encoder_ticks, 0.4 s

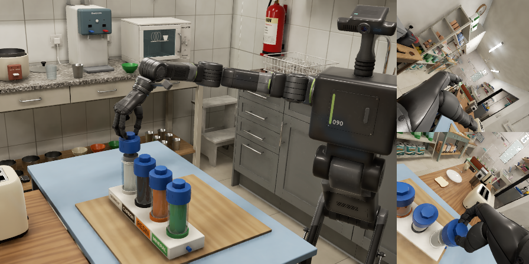R joints 104 73 -91 68 82 -65 12, 526 -594 1084, 0 0 -100, 96 -28 0, 28, tips 15 24 124, 23 67 126, 7 68 125, -10 42 56, -22 42 50. L joints 28 31 7 116 71 -47 74, 517 218 1236, 31 -94 16, -94 -33 -5, 96, tips 15 12 123, 21 -106 124, 4 -106 125, -13 -107 122, -28 -104 102. Torso joints 316. Base. Camera 1593 293 1610, -81 -47 -35, -52 85 4
3227,2882,1017,2825,2976,1303,2187,28,15,24,124,23,67,126,7,68,125,-10,42,56,-22,42,50,2372,2396,2132,3365,2856,1516,2895,96,15,12,123,21,-106,124,4,-106,125,-13,-107,122,-28,-104,102,316,0,0,2048

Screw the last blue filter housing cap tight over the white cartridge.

3197,2892,1012,2842,2973,1336,2201,14,19,61,109,21,48,119,6,51,118,-10,42,56,-22,41,51,2372,2396,2132,3365,2856,1516,2895,96,15,12,123,21,-106,124,4,-106,125,-13,-107,122,-28,-104,102,316,0,0,2048
